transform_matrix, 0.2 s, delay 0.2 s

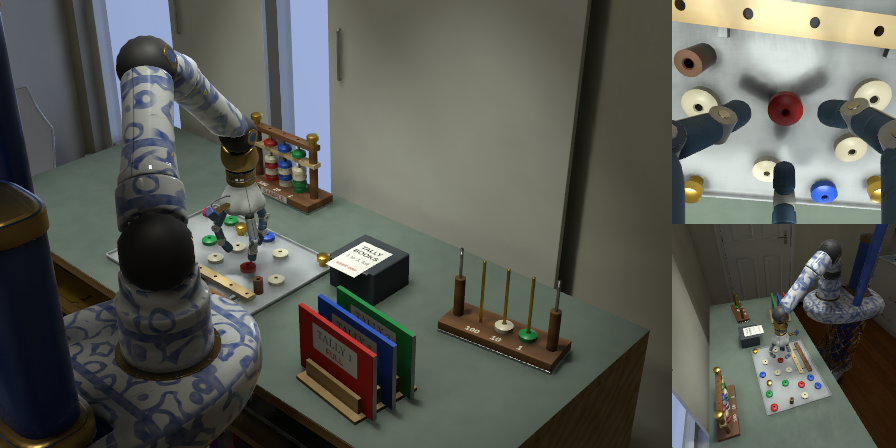R 468 301 65, 0 0 -100, 38 92 0, 55, tips 0 -35 147, 31 18 147, -31 18 146. Base. Camera -578 -989 1029, 62 61 -49, 70 -72 -1
matrix: -0.925 0.381 0.001 0.468 0.381 0.925 -0.001 0.301 -0.002 -0.001 -1.000 0.065; gripper: 0.055; thumb: 0.000 -0.035 0.147; index: 0.031 0.018 0.147; middle: -0.031 0.018 0.146
base: 0.000 0.000 0.000

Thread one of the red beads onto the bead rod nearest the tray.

matrix: -0.925 0.380 0.004 0.469 0.380 0.925 0.006 0.303 -0.001 0.007 -1.000 0.057; gripper: 0.056; index: 0.030 0.018 0.147
